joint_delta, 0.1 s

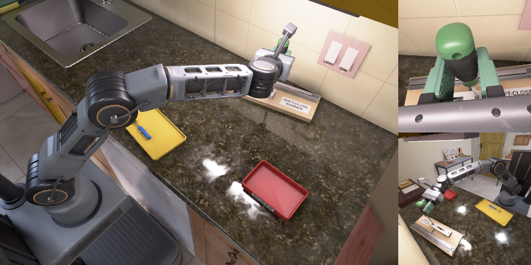R joints 32 38 64 77 44 90, 709 -252 184, 93 22 -30, 23 -97 0, 30. Torso joints 404. Base. Camera 91 -520 686, 42 42 -80, 67 -74 -3

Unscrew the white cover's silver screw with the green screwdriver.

R526599333455680523470 B500500500
